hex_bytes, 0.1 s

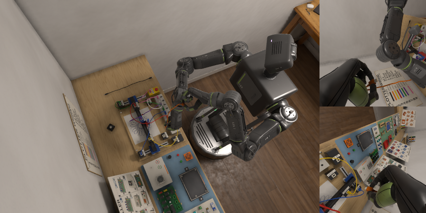R 76 1167 364, -60 79 -9, 43 23 -87, 1, tips 15 37 123, 16 59 124, 7 45 63, -10 42 56, -22 42 51. L 128 911 385, -72 61 -33, 42 0 -91, 2, tips 17 -34 106, 18 -57 108, 6 -45 63, -10 -43 56, -22 -41 51. Base. Camera 1424, 3 92 38, 100 -3 0

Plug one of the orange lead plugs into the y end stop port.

81D7A17DE7FF7F9813FFF800800800800800800800800800800800800800800800825844824800800800FED800800800800800800800800800800800800800800800800800800
